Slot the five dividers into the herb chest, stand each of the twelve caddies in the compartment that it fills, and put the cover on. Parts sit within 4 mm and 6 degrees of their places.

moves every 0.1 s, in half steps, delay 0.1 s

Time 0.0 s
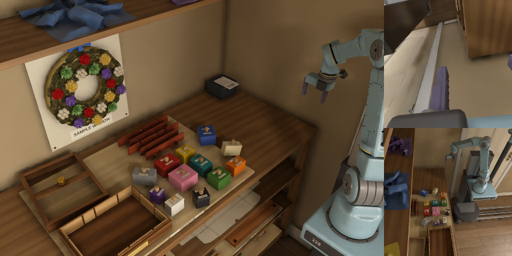C537 R629687540500600500432500573072e636599467

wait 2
R499500499 B500500499
R497500500 B500500498
R496500499500498500500 B500500497
R496500499 B500500497
R494500497500498500500 B500500496
R493500499500498500500 B500500495
R491500498500498500500 B500500494
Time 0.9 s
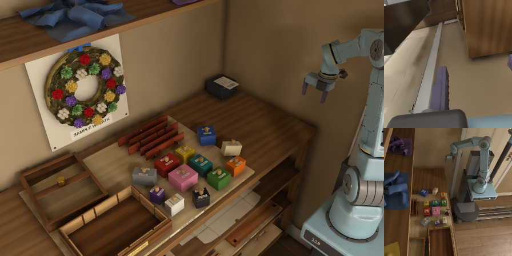C537 R628687540500600500432500573072e636599467

R491500498500498500500 B500500493
R490500499500496500500 B500500492
R489500498500496500500 B500500491
R489500498500496500500 B500500491
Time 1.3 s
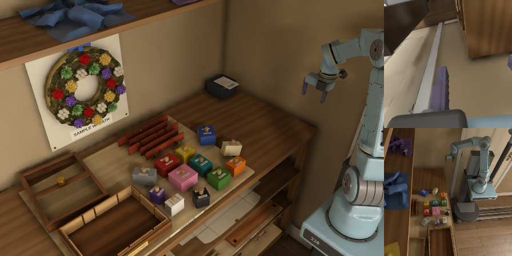C537 R628687540500600500431500573072e636599467

R487500496500496500500 B500500490
R486500498500496500500 B500500489
R484500497500496500500 B500500488
R484500497500494500500 B500500488
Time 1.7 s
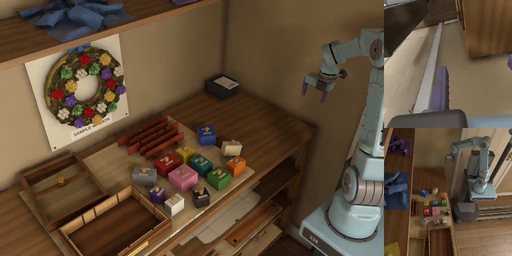C537 R628687540500600500432500573072e636599467

R481500497500494500500 B500500487
R481500497500494500500 B500500486
R481500497500494500500 B500500485
R480500495500494500500 B500500485
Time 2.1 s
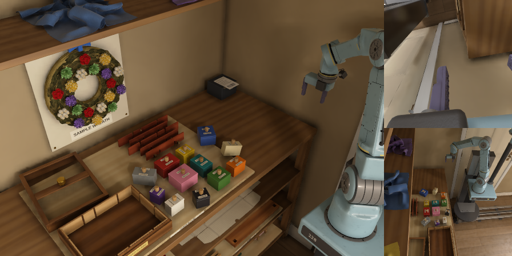C537 R628687540500600500431500573072e636599467

R478500494500494500500 B500500484
R478500494500494500500 B500500484
R480500495500494500500 B500500483
R477500496500492500500 B500500482
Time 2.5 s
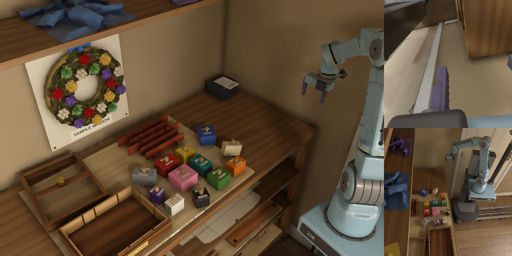C537 R628687540500600500431500573072e636599467

R476500494500492500500 B500500481
R474500493500492500500 B500500480
R476500494500492500500 B500500480
R474500496500492500500 B500500480
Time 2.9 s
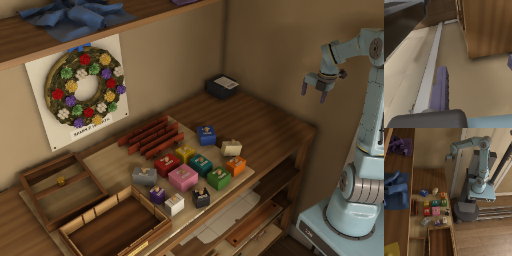C537 R628687540500600500431500573072e636598467

R473500494500492500500 B500500479
R471500493500492500500 B500500479
R471500493500490500500 B500500479
R470500495500490500500 B500500478
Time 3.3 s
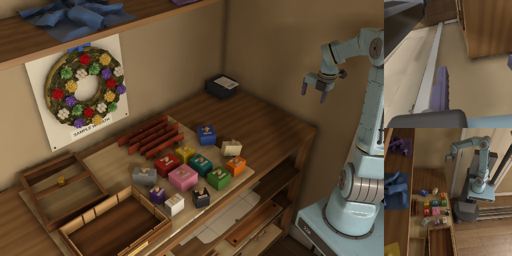C537 R628687540500600500431500572072e636598467

R471500493500492500500 B500500477
R471500493500492500500 B500500477
R471500493500490500500 B500500477
R468500493500490500500 B500500476
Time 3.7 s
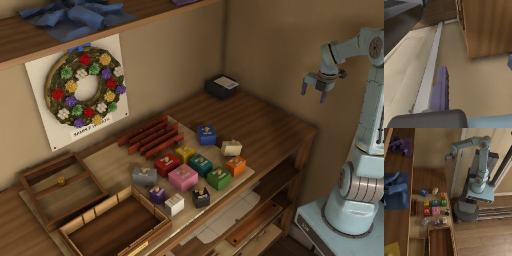C537 R628687540501600500431501572072e636598468

R468500493500490500500 B500500476
R468500493500490500500 B500500477
R468500493500490500500 B500500476
R468500490500490500500 B500500475
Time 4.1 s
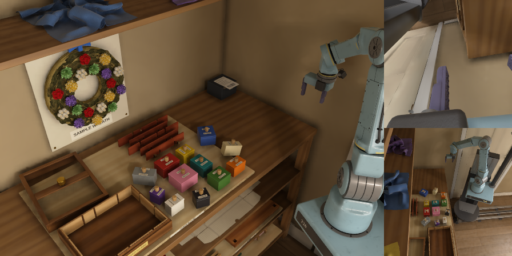C537 R628687540501600500431501572072e635598468

R467500492499490501500 B500500475
R467500492499490501500 B500500474
R468500493500490500500 B500500475
R468500493500490500500 B500500475
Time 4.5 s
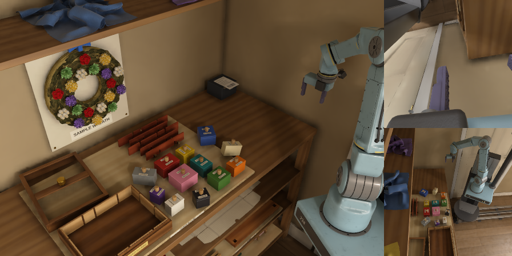C537 R628687540500600499431501572072e635598468

R467500492500490500500 B500500475
R467500492500490500500 B500500475
R467500492500490500500 B500500475
R467500492500490500500 B500500474
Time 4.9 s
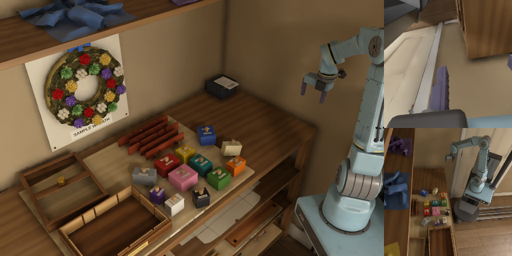C537 R628687540500600500431501572072e635597468

R467500492500490500500 B500500474
R467500492500490500500 B500500475
R468500493500490500500 B500500475
R468500493500490500500 B500500475
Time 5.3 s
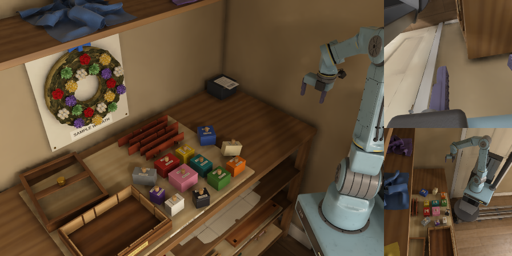C537 R628687540501600500431501572072e635597468

R468500493501490501500 B500500476
R468500493501490501500 B500500476
R468500490500490500500 B500500476
R468500490500490500500 B500500475
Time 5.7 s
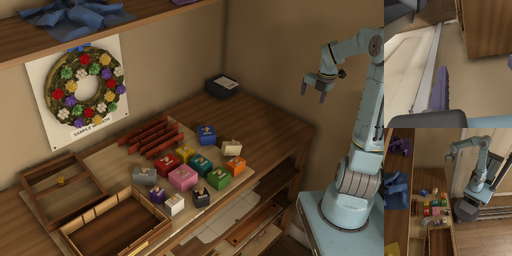C537 R627687540500600500431500572072e635597468

R470500492500490500500 B500500476
R470500495500490500500 B500500477
R470500495500490500500 B500500477
R471500493500492500500 B500500477
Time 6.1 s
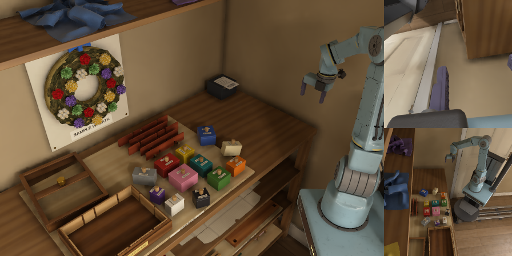C537 R627687540500600500430500572072e635597468

R471500493500492500500 B500500477
R471500493500490500500 B500500477
R471500493500490500500 B500500478
R473500494500492500500 B500500479
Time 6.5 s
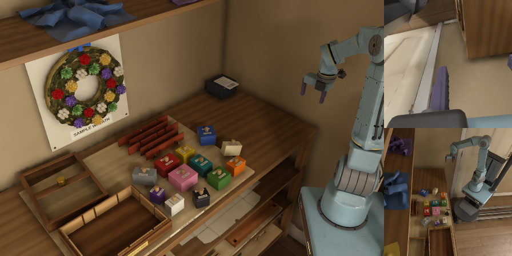C537 R627687540500600500430500572072e635596468

R473502494500492500500 B500500479
R474502493500492500500 B500500480
R474500493500492500500 B500500481
R476498494500492500500 B500500481
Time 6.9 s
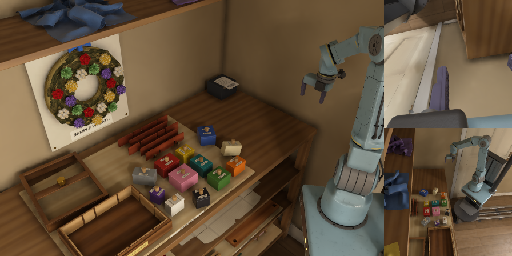C537 R627688540500600500431500572072e635596468

R477500496500492500500 B500500481
R476500494500492500500 B500500482
R477500493500494500500 B500500483
R478500494499494501500 B500500483
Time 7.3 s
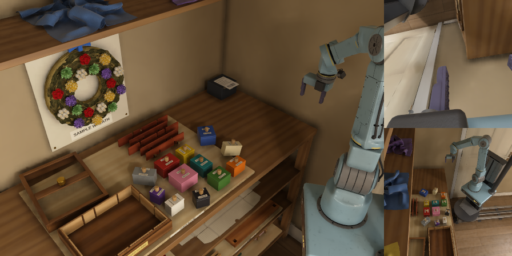C537 R627687540500600500430500572072e635596468

R480500495499494501500 B500500483
R481500497500494500500 B500500485
R480500495500494500500 B500500486
R481500497500494500500 B500500486
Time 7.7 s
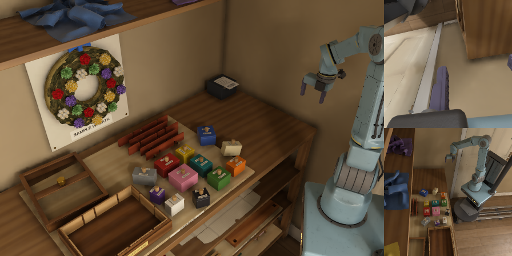C537 R627687540500600500431500572072e635596469

R484500497500494500500 B500500486
R484500497 B500500487
R484500497500496500500 B500500488
R484500497500494500500 B500500489
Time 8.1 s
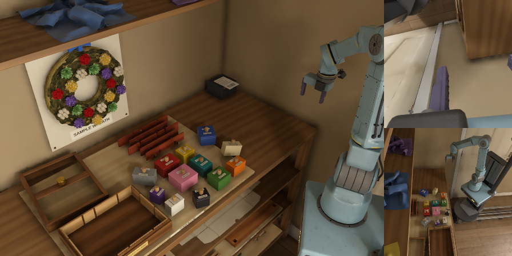C537 R627687540500600500431500572072e635596469

R487500496 B500500490
R489500498500496500500 B500500491
R490500496 B500500492
R490500496500496500500 B500500492
